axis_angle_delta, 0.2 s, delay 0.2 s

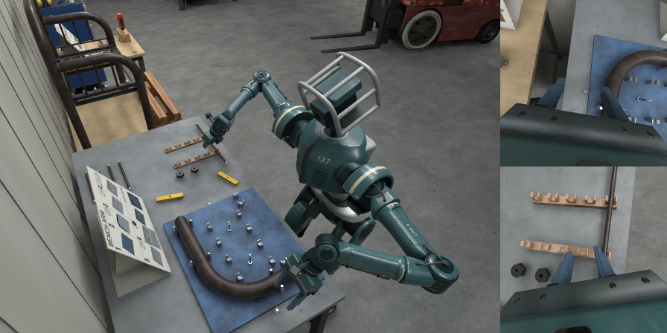R 313 -533 87, 17 -51 -85, -95 -32 0, 38. L 454 328 151, 55 -6 -83, -10 -100 1, 68. Base. Camera 777 705 1100, -37 -65 -67, -87 50 -1

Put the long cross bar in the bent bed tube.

right position: -3.8 -4.6 -1.1; rotation: 0.02 0.01 -1.00 16.6
left position: 0.0 0.0 0.0
